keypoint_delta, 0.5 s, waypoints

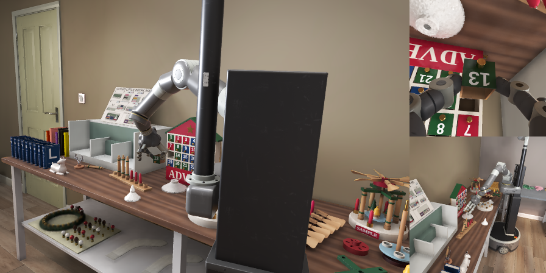R -237 345 1364, 21 82 54, -93 1 36, 37, tips 0 -31 175, 30 96 176, 0 29 178, -30 95 177. Base. Camera 517, 1 16 99, 100 -5 0

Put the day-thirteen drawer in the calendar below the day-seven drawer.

R529497568487500504515499495t500530488i500500500m500454478r500500500 B500500500
